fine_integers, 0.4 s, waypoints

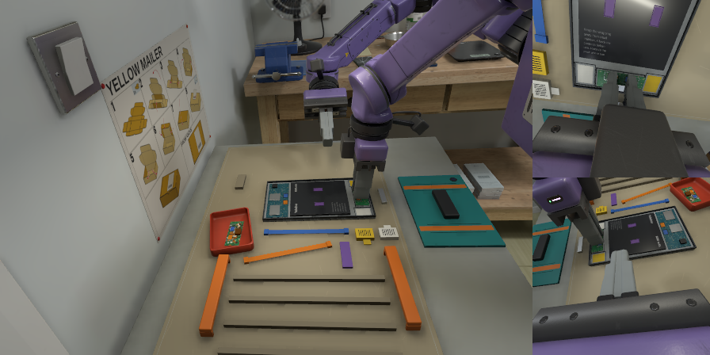R 494 -116 90, -2 89 -45, 100 2 0, 0. L 436 -4 36, 7 -2 -100, 2 -100 3, 13. Base. Camera 522 568 449, 14 -82 -55, -99 -10 -10
49397,-11629,9014,-15251,-15618,-9389,0,43589,-376,3629,31144,290,1148,1271,0,0,0

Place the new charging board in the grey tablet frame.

49406,-11610,9013,-15253,-15619,-9388,0,43405,-158,3426,31135,317,1012,0,4,0,0
